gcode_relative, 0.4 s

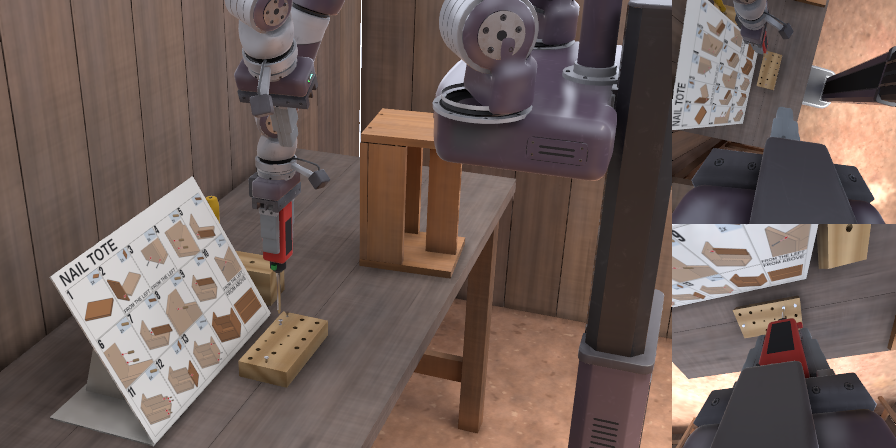R 435 41 963, 0 0 -100, 0 -100 0, 46. L 319 246 1237, 4 -42 -91, -100 -7 -1, 0. Base. Camera -185 1350 1663, 33 -84 -42, -93 -36 0

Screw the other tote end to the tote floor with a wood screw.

T1 G91 G1 X-0.3 Y-0.1 Z-3.0 A0.0 B0.0 C0.0 S36.0
